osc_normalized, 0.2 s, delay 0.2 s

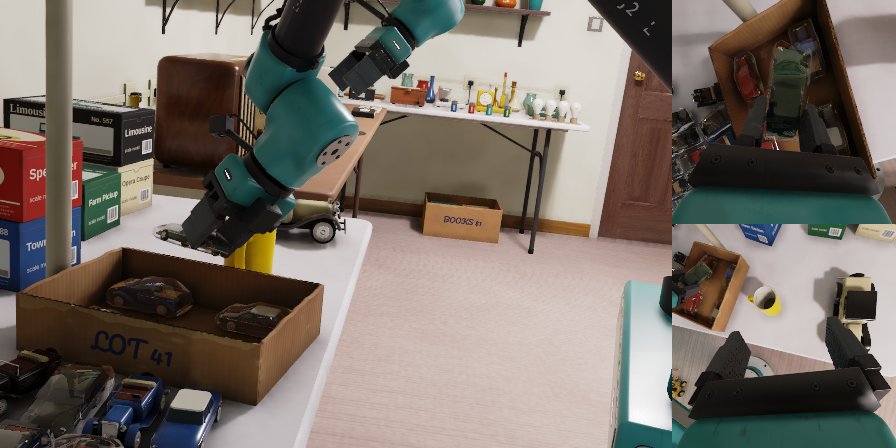R 622 -286 1053, 57 42 -71, 56 -83 -4, 94. L 638 109 876, 62 10 -78, -36 -85 -39, 41. Camera 193 904 1135, 33 -91 -25, -93 -36 9

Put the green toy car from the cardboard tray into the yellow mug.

[0.000, 0.000, 0.000, 0.000, 0.000, 0.000, -1.00, 0.016, -0.058, 0.064, 0.164, 0.012, -0.182, 0.28]
